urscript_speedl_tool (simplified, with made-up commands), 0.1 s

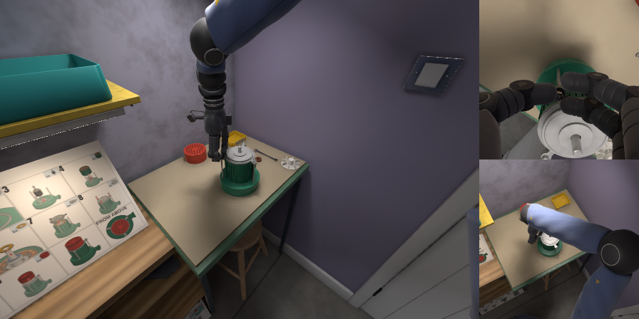R -73 374 529, 0 100 0, 12 0 99, 3, tips 0 -14 159, 15 11 160, -15 12 161. Base. Head -8 36. Camera 535, 0 59 80, 100 0 0

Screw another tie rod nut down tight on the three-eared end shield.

speedl(in_tool([-0.003, 0.009, -0.007, 0.00, 0.00, 1.51]), a=5)
rq_move(253)
set_thumb([0.000, 0.020, -0.017])
set_index([0.000, 0.036, -0.009])
set_middle([0.000, -0.024, -0.005])
set_base([0.000, 0.000, 0.00])
set_head([0.00, 0.00])
